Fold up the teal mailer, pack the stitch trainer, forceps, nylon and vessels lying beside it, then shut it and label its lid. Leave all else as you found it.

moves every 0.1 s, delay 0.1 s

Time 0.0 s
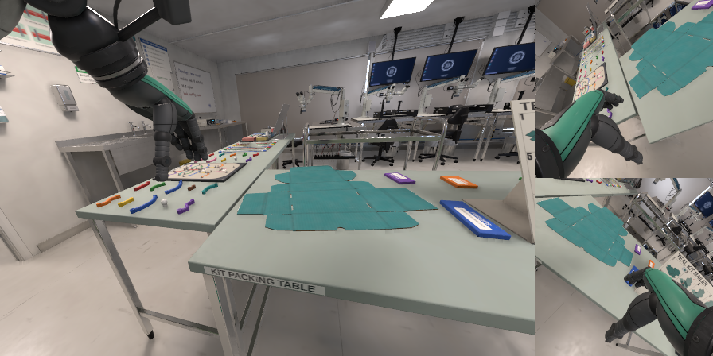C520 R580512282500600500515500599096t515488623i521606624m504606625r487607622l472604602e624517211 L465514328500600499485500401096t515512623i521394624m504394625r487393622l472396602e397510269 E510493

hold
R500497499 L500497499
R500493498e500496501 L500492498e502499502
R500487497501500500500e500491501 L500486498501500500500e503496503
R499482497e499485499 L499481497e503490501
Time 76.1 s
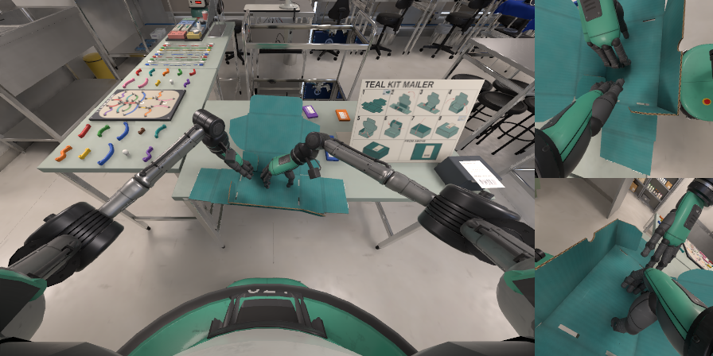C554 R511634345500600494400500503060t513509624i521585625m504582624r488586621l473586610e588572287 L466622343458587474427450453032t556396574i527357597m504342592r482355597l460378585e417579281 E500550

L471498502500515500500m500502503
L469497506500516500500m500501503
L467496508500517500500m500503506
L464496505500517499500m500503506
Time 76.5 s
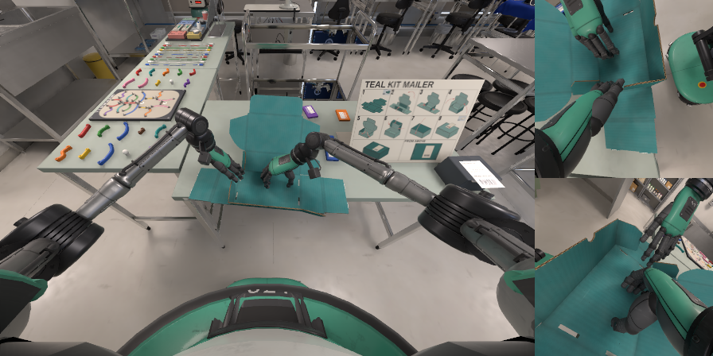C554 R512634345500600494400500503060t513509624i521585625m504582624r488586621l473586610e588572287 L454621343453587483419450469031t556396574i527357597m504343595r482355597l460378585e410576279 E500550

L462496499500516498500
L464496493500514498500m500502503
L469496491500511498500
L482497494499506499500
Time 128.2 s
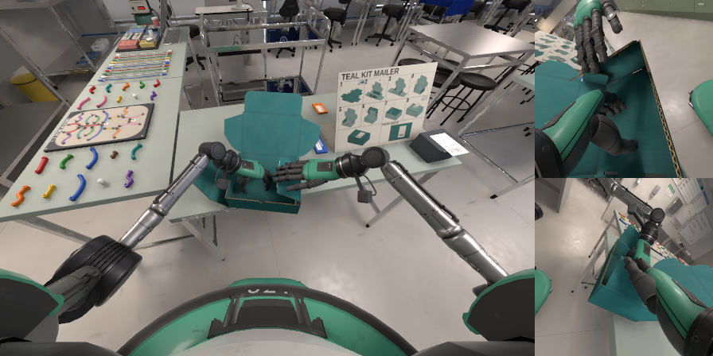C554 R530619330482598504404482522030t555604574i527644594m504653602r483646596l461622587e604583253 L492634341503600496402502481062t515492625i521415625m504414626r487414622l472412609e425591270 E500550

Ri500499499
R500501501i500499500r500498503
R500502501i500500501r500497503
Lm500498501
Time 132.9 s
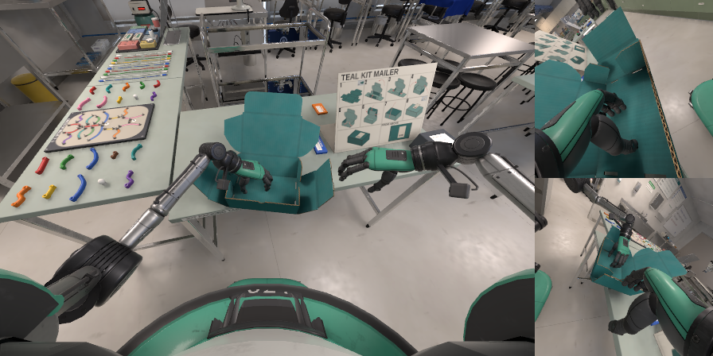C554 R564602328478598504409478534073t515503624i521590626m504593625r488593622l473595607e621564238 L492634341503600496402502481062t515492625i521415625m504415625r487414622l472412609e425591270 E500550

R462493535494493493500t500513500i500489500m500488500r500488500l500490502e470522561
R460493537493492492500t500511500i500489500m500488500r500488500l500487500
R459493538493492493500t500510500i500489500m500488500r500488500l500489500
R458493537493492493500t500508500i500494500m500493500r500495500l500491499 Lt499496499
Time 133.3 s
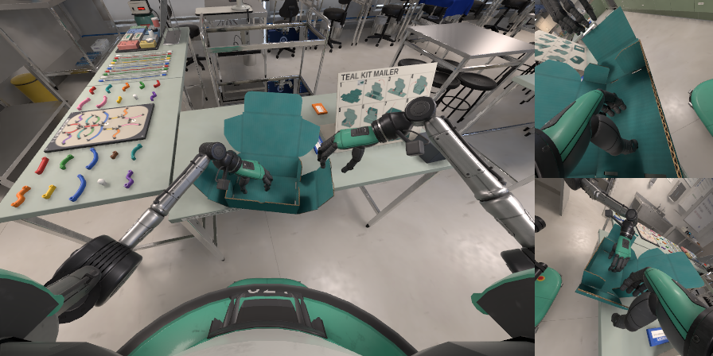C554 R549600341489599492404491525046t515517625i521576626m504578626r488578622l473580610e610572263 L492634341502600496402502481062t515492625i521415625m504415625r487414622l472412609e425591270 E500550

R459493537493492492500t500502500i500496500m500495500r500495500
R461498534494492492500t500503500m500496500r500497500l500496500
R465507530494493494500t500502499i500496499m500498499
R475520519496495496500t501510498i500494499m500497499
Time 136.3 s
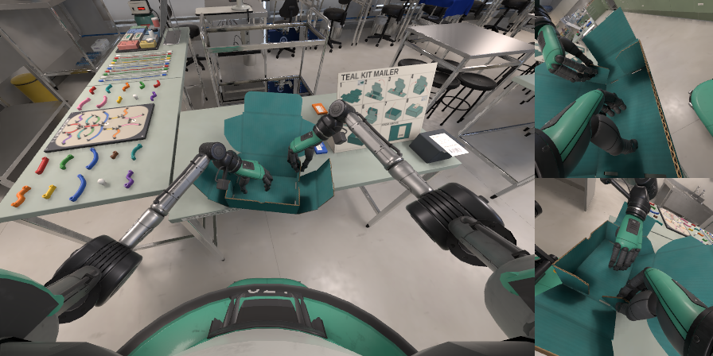C554 R529620354504598479401507510001t515537625i521553626m504553626r488553622l473553609e584573288 L492634341503600496402502481062t515491625i521415625m504415626r487414622l472412609e425591270 E500550

Rt504531485i498485493m500492495r500495498
Rt505538479i498481491m500490494r501493497
Rt505535480i499481490m501489494r501493497l501498499
R501501499502500499500t505536480i500479489m501488494l501497499
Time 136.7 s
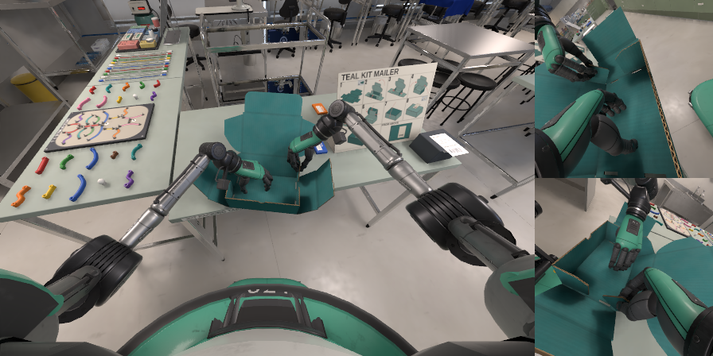C554 R529620354504598479401507510000t515540624i519552625m503552625r487552622l472550610e584574288 L492634341503600496402502481062t515491624i521415625m504414625r487414622l472412609e425591270 E500550

R500502493508500499500
R500504486513500498500i498480490r501493497 Lt500499500
R500506483517500498500
R500507483518499498500
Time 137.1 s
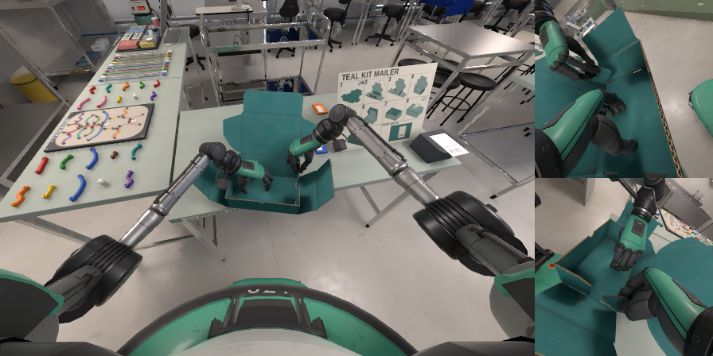C554 R529621351506599489401507510000t515540624i521552625m501551625r487551622l472548609e588576284 L492634341503600496402502481062t515491624i521415625m504414625r487414622l472412609e425591270 E500550

R500508484518499498500 Lm499498501
R500509485518499498500
R500509487517500498500
R500509489513500498500 Lt499500500
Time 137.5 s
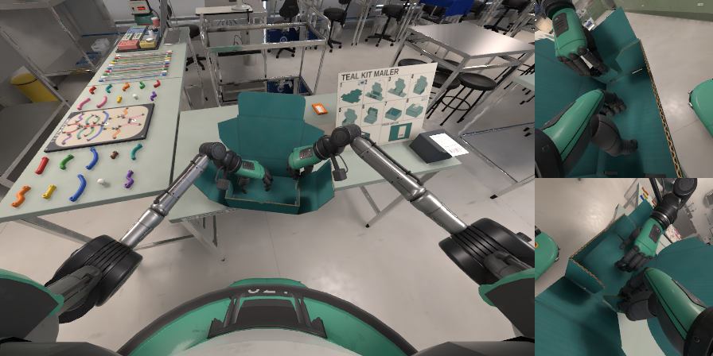C554 R528623346508598516401507510000t515540624i522552625m501551625r487550622l472548609e597579272 L492634341503600496402502481062t515491624i521415625m504414625r487414622l472412609e425591270 E500550

R500509492508500499500l499500500
R501509495
R501507497500500500500 Lm499498501
Lt500500501
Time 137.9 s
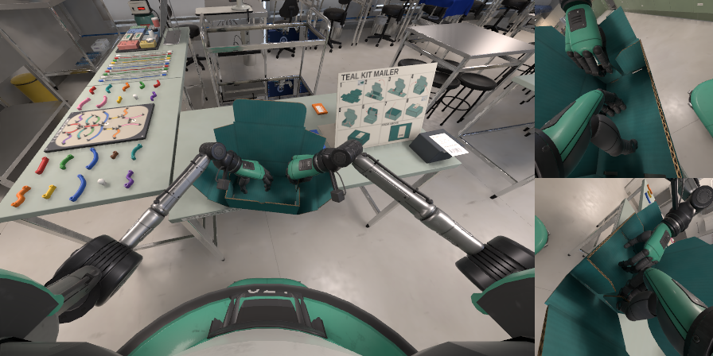C554 R528625344510595531401507510000t515540624i522552625m501551625r487549621l472548609e601580265 L492634341503600496402502481062t515492624i521415625m504414625r487414622l472412609e425591270 E500550

hold
hold
R502505500
R502507500
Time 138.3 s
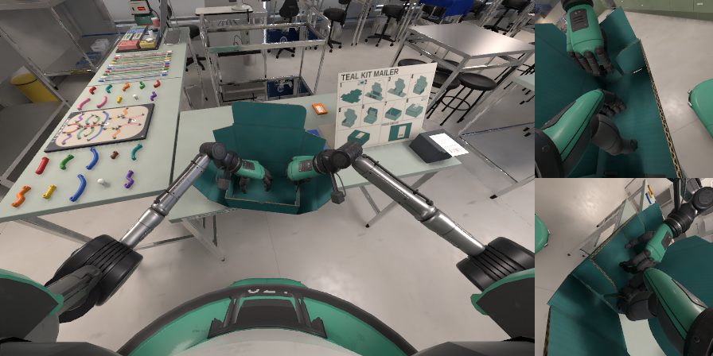C554 R528626343510595531401507510000t515540624i522552625m502551624r487549621l471548609e601580265 L492634341502600496402501481062t515491625i521415625m504414625r487414622l472412609e425591270 E500550

R502508500 Lt501501500
R502508500t503536480i498479489
R502508501 Lt501501499
R502508502
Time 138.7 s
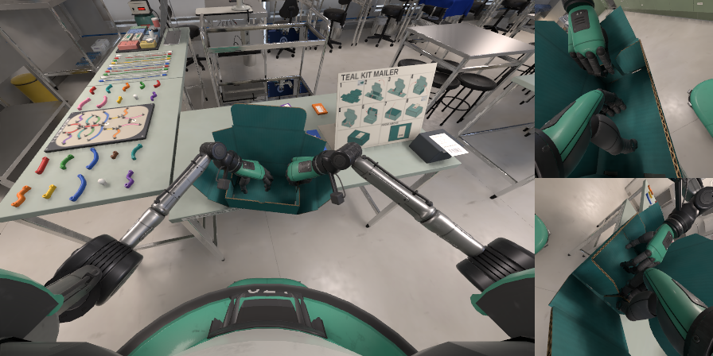C554 R528627343510595531401507510000t515540624i521552625m502550624r487549621l471548609e601581265 L492634341502600496402501481062t514491625i521415625m504414625r487414622l472412609e425591271 E500550

R503509502l502499500
Lt502501500
Lm499499502
Lt502502501
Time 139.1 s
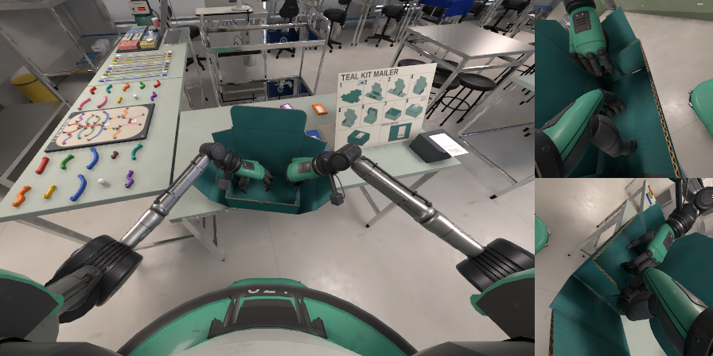C554 R528627343509595531401507509000t515540624i520552625m502550624r487549621l473548609e601581265 L492634341503600496402502481062t514491624i521415625m504414625r487414622l472412609e425591271 E500550

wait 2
Rl499500499 Lm500498501
R504509503 L498504500498502501500t502503500i500498500m500497501r500499500l500499500
L497489501498507501500
R504510502t505536480i499480490m503492496l501500500 L497472503498511501500i500499500m500497501
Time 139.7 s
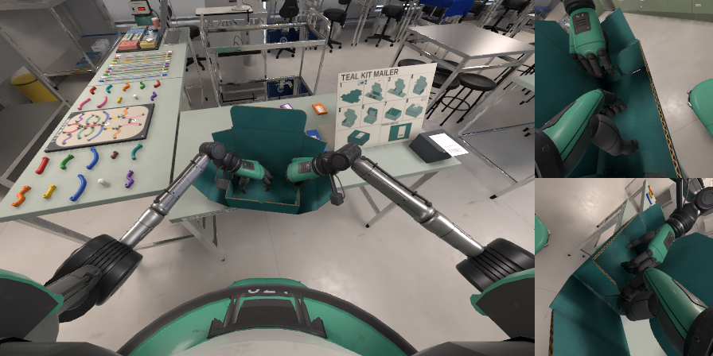C554 R527627343509595531401507509000t515540624i520552625m502550624r487549621l472548608e601581265 L492634341502600496401502483065t516493625i521414625m503413626r487414622l472411609e425591271 E500550

L497457506498514501500t499500500m501500500r500499500
R503509501 L495454505498515501500m501501499
L490454504499514499500t499499500
L481456503499510495500m500501499
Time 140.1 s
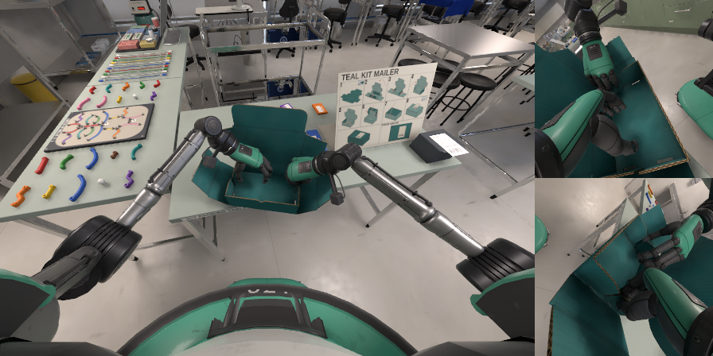C554 R528627343509595531401507510000t516540624i522552625m504550624r487548621l473548609e601581265 L489617342500600494400500503066t515494625i521413625m504412626r487413622l472411609e424585278 E500550

L467461501500505490500
L457467500501500487500
L452470499501498485500
L452473499501497484500
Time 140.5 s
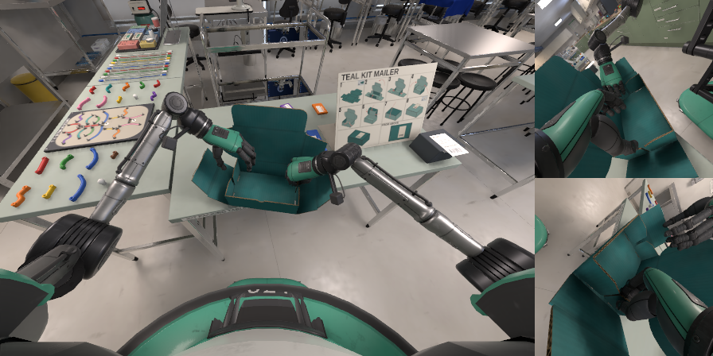C554 R528627343509595531401507510000t516540624i522552625m504550624r487548621l473548608e601581265 L476602342514599495401515509065t515493625i521413625m504413625r487413622l472411609e417582278 E500550

L453481500501496484500
L456492501501494483500
L461503501501492483500
L466511501501491484500
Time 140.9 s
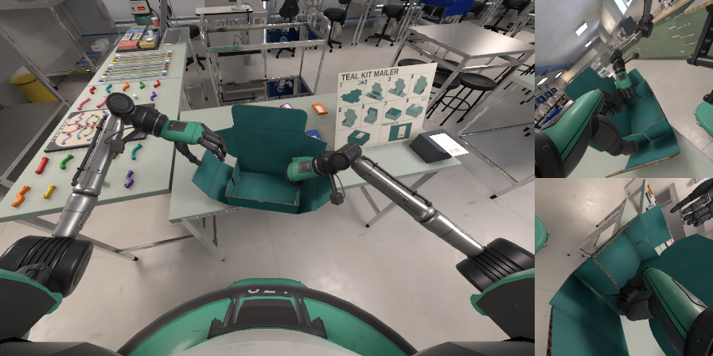C554 R528627343509595531401507510000t516540624i522552625m504550624r487548621l473548608e601581265 L458595342538593500407538503065t515493625i521413625m504413625r487413622l472411609e408582269 E500550

L468515502501490484500
L470516502501490484500
L471517502501491484500
L471518501501491484500
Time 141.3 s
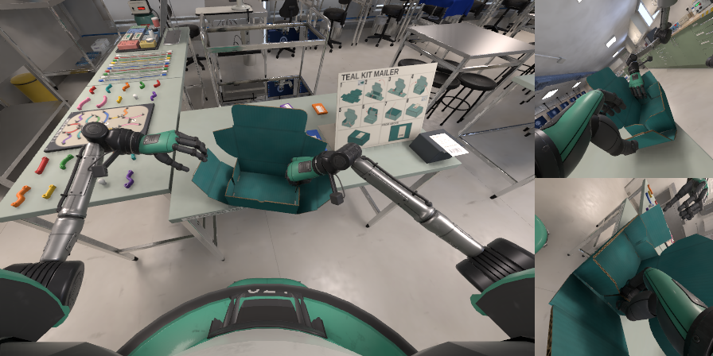C554 R528627343509595531401507510000t516540624i522552625m504550624r487548621l473548608e601581265 L446600342558581508419558492065t515493625i521413625m504413625r487413622l472411609e407586260 E500550

L472521501501491484500
L477526501501492487500
L487532501500496492500
L497536501500499496500
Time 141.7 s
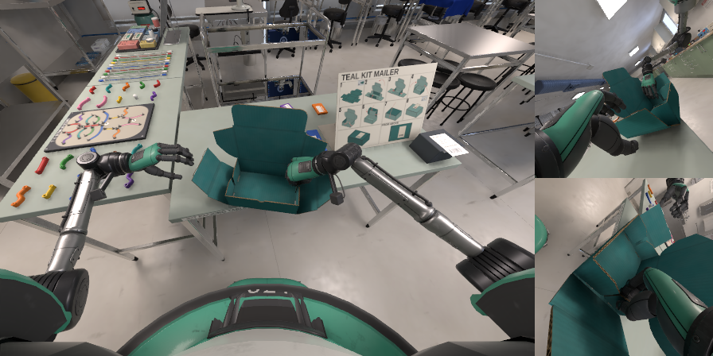C554 R528627343510595531401507510000t516540624i522552625m504550624r487548621l473548608e601581265 L436608342572567517435574485065t515493625i521413625m504413625r487413622l472411609e409589256 E500550

L504535501500500498500
L512530500500500499500
L521517499
L529507498
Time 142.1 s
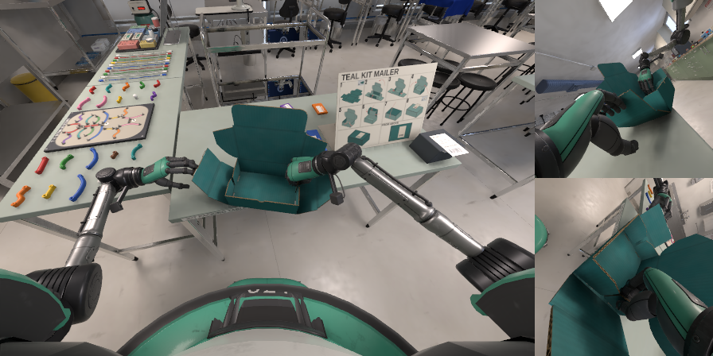C554 R528627343510595531401507510000t516540624i522552625m504550624r487548621l473548608e601581265 L438621342575564518438577485065t515493625i521413625m504413625r487413622l472411609e413590259 E500550

L533503497
L533502497
L531500498500501500500
L529497499500503500500
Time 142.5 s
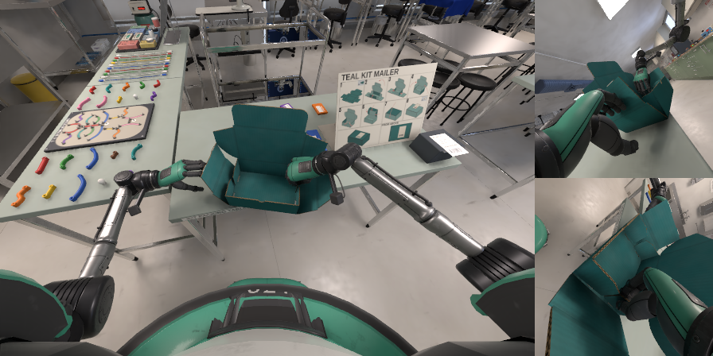C554 R528627343510595531401507510000t516540624i522552625m504550624r487548621l473548608e601581265 L451622341574565518437576485064t515493625i520416625m504413625r487413622l472411609e418594255 E500550

L526494500500506500500i501497500
L523490502500508500500i501497500
L521488502500510500500
L521487502500512500500i501497500
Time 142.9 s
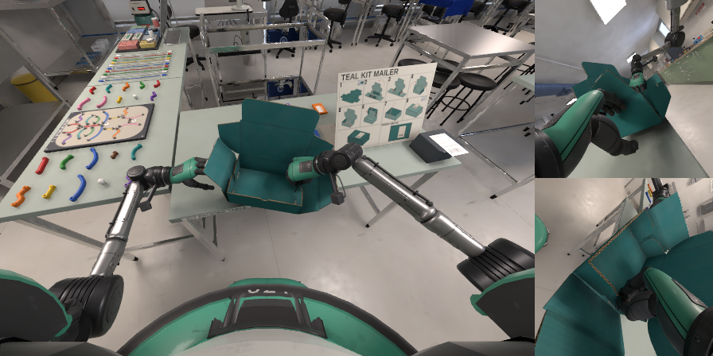C554 R528627344510595531401507510000t517539624i522552625m504549623r488546620l473548608e601581265 L460619340576564512436577490064t515493624i521415625m504415625r487413622l472411609e421595256 E500550

L522488502500513501500
L524491503500514502500i500496500m500498500
R499510499 L526495503499513504500i500495500m500497500
R499510498 L527499503499511508500
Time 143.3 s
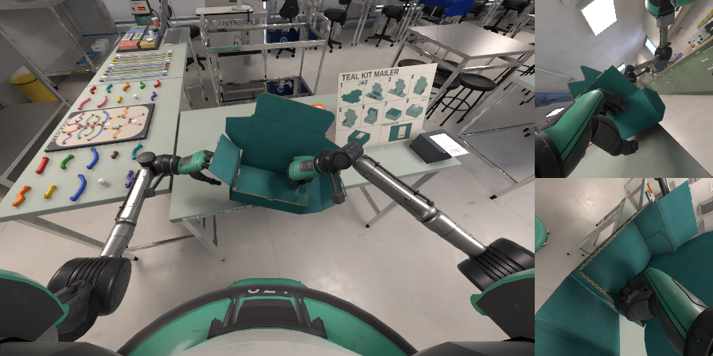C554 R529626344510594531401507511000t518538624i522552625m504547622r488545619l473548608e602581265 L467614340577564498436577502064t515493624i522415625m504414625r487413622l472411609e423593264 E500550

L524505502500507514500i499495500
R498511497 L521510501501503520500
R497511496 L519513501502500523500m499497500
R496511495 L519514501502499524500i498495501
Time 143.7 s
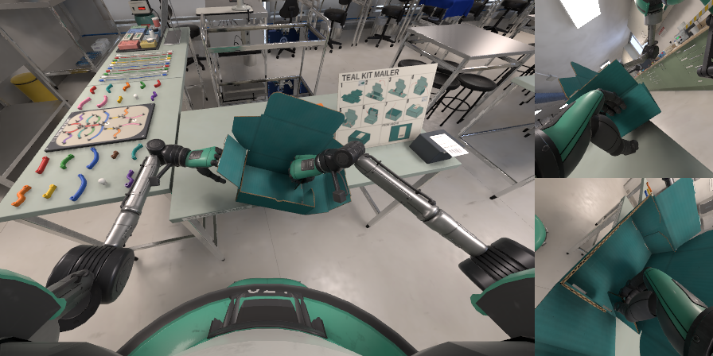C554 R530626345510594531401507511000t519536625i521550624m505543620r488545619l473548608e602580265 L472614340565575493425566509063t515493624i522416625m505416625r487413622l472411609e423591268 E500550

R495510495498499500500 L518514501502499524500m499493501
R494510495 L518515500501500523500i499491501m498491501r500497500
R493509495t502543478 L517515501501500523500i499491500m498489500
L517514501501500523500i499490500m498486500r500496500
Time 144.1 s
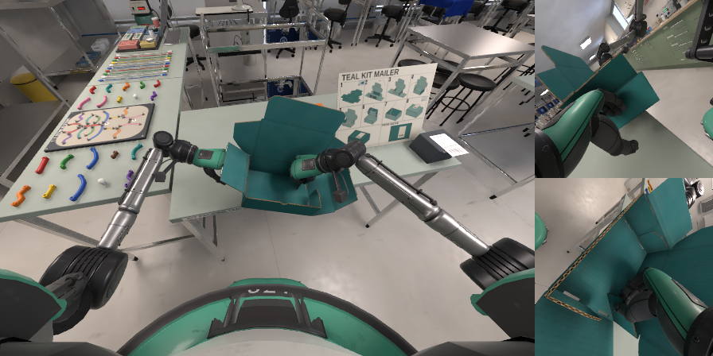C554 R531626345512594532401508512000t520533625i521547623m505542620r488545619l478546607e603580265 L474618340543590496410543510059t515493625i521416626m505422625r488416621l472411609e421591267 E500550

L518513501501501523500m497483500r499495500
L517511500501501519500i500491499m497481500r499493500
L515508500500501513500m497480500r499493500
L513505499i501495499m497480500r499493500
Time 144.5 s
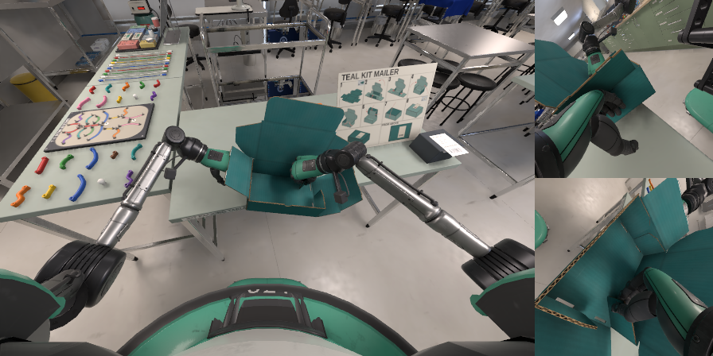C554 R532626345512594532401509512000t522531626i521544622m505542620r488545619l481544606e603580264 L474622340523597499403523510063t515493625i520410626m504420625r488415622l472411609e419589268 E500550

R488506495 Li501496499m497479500r499493500
R488507495 Li501497499m497479500r499493500
Li501498499m497478499r499493500
Li501500500m498477499r499493499
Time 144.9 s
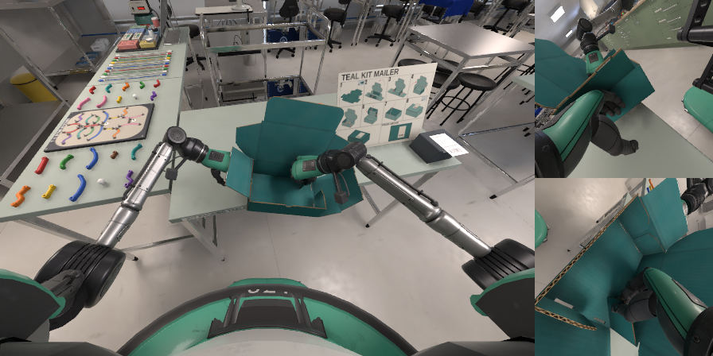C554 R532626345512594533401509512000t522531626i521544622m505542620r488545620l482544606e603580264 L475622340521598499403521509064t515493625i521409625m504418625r488414622l472411609e419589268 E500550

Lm498476499
Li500502500r499493499
R488507494 Li500503500m498475499
Li500504500m498474498
Lr498493499
Lm498473498
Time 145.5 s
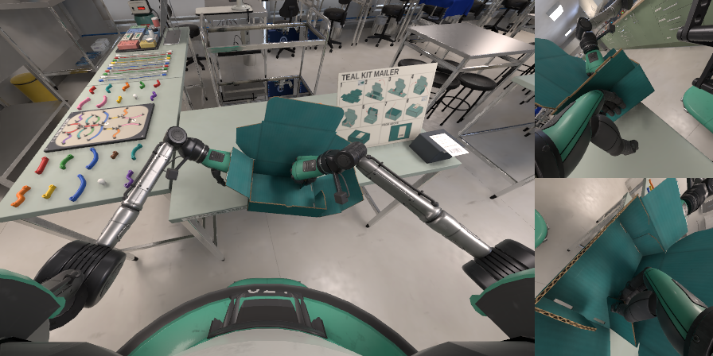C554 R532626345512594533401509512000t523531626i521544622m505542620r488545620l482543606e603580264 L475622340520598499403520509063t515493624i521412625m504417625r488413622l472411609e419589268 E500550

Lr498493499
Lm498473497
R487507495 Lm498472497
Lr499493500
Lm498472497
L511502501m498471497
L508505501
L506507501m498471496
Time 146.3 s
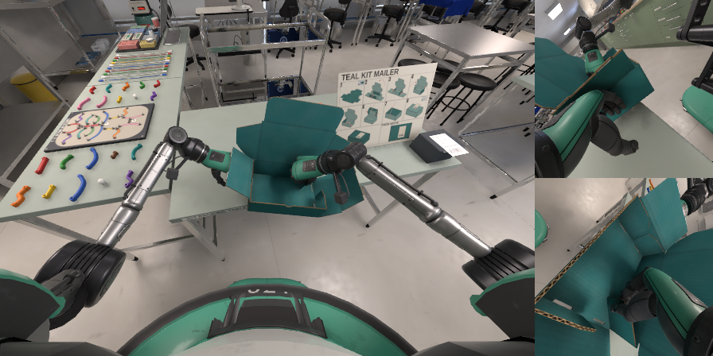C554 R532627345512594533401509512000t523531626i521543622m505542620r488545620l482543606e603580264 L474623340520598498402520509064t515493624i521413625m504416626r487412622l472411609e419589268 E500550

L505507500r499495499
L504507500m499472496r499497499
R489507495 L503507500m499474496r499499500
L503506501
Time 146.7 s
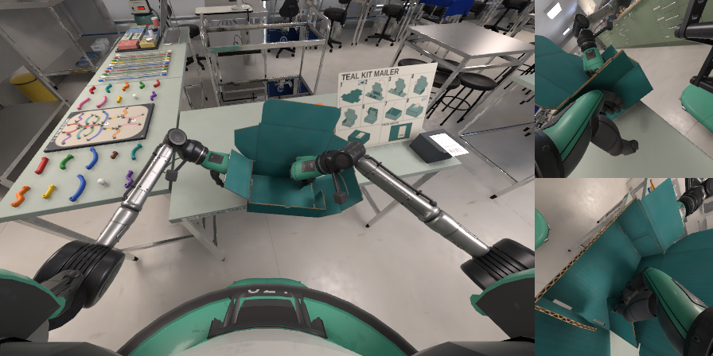C554 R531627344512594532401509511000t523531626i521543622m505542620r488546620l482544606e602580264 L473625340519598498402519510066t515493624i521413625m504411626r487408621l472411609e418589268 E500550

L504503500m499477496r500503500
R491506495 Lm499479497r501505500
R491507495 Lm499480497
Lm500481497
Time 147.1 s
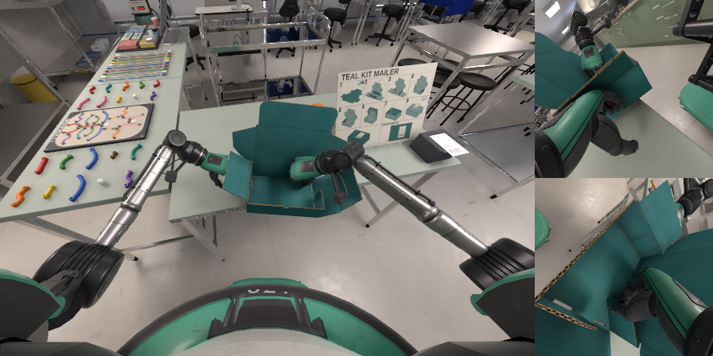C554 R531627344512594532401510510000t523531626i521543622m505542620r488546620l482545606e602580264 L472626340518598498402519510067t515493624i521413625m503408625r487410621l472411609e418589268 E500550

Lm500483498 B502499503
Lm500484498 B509497514
Lm500485498 B518495531
Lm500485498 B527493545
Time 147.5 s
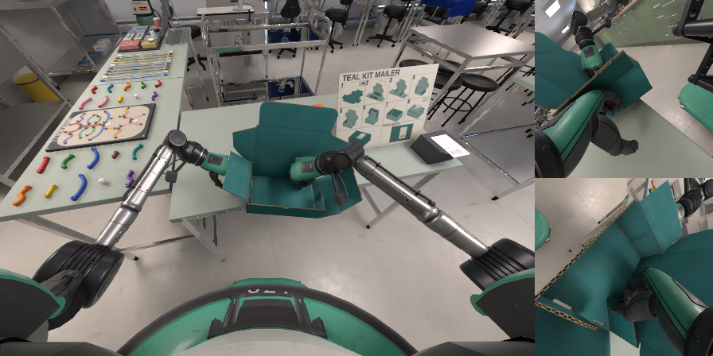C554 R531627344512594532401509511000t524531626i521543622m505542620r488546620l483544606e602580265 L472626340518598498402518510067t515493624i521413625m504409626r487412621l472411609e418589269 E500550

Lm499486498 B533491554
Lm499486499 B535491557
Lm499487499 B533491553
Rt496545477i499490494 Lm499488499 B526493543
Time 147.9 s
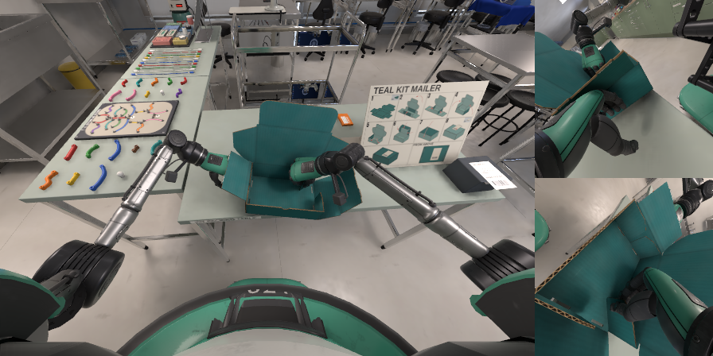C554 R530627344512594532401509511000t525531626i521543622m505542620r488546620l484544606e602580264 L471627340518598498402518510067t515493624i521413625m504410625r487412621l472411609e418589268 E500550

B517495529
Lm500489499
Lm500490499
Lm500490500
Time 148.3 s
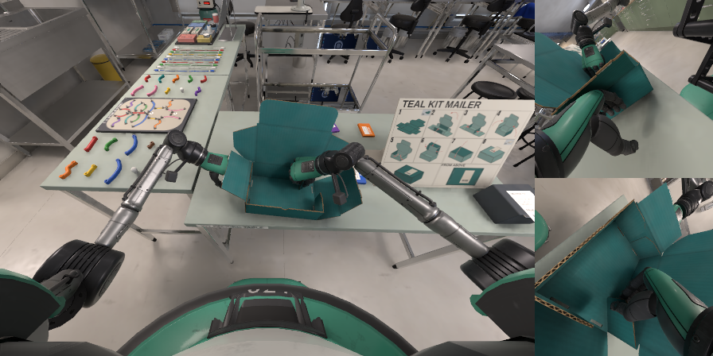C554 R530627343512594532401509511000t525533625i519544622m505542620r488545620l485544605e602580263 L472627340519598497402519510066t515493624i521413625m504410625r487412621l472411609e418589267 E500550

Lm500490500
Lm500490500
Lm500491500
hold
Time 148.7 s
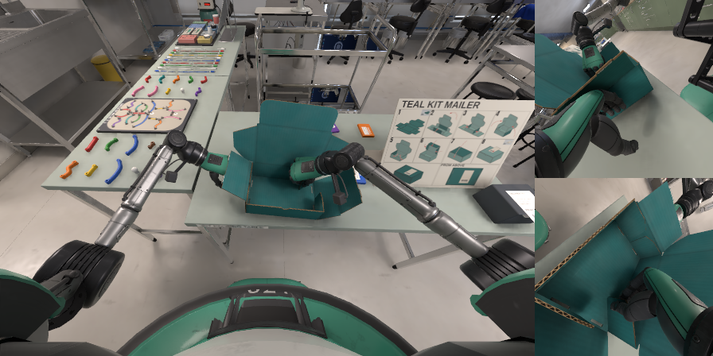C554 R530627344512594532401509511000t525533625i519544622m505542620r488546620l485544605e602580264 L472626340519598498402519510066t515493624i521413625m504411626r487412621l472411609e418589268 E500550

Lm500492500
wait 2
L501501501m500493499
L495502501
L491503501
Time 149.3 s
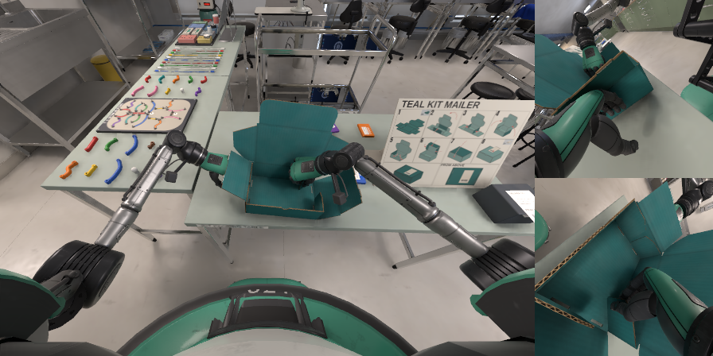C554 R530627344512594532401509511000t525533625i519544622m505542620r488546620l484544606e602580264 L472627340519598498402519510066t515493624i521413625m504411626r487412621l472411609e418589268 E500550

L489502501m500494500
L486501500m500496500
Ri500485492 L484501500m500498500
Rt496538480i500483491l494501501 L482501500
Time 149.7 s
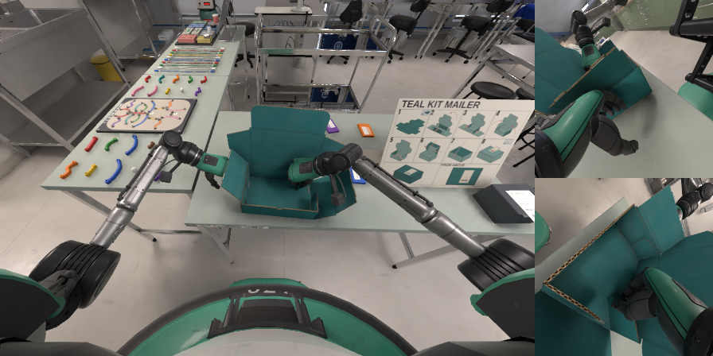C554 R529628343511594531401508510000t525537625i519548623m505542620r488547620l481546607e601581264 L467627340518598498402518510068t515493624i521413625m504408626r487412621l472411609e416588267 E500550

Rt496537480i500481490l498499500 L481500500m500501500
Rt495535481l501498499 L480500499m500503500
Ri499479489l503499499 L479500499m500504500
Rt494534482l495503501 L479500499m500504500
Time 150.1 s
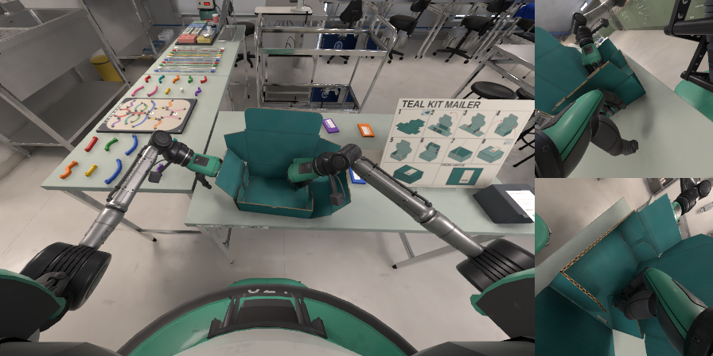C554 R528628343510595530401508510000t525540624i520550624m505542620r488545619l478546608e601581264 L459628340517599498402517511067t515493624i521413625m504409625r487412621l472411609e413587266 E500550

L478500499m500503500
Rl495505501 L479500498
Ri499478488l498500500 L479499499
L478499499
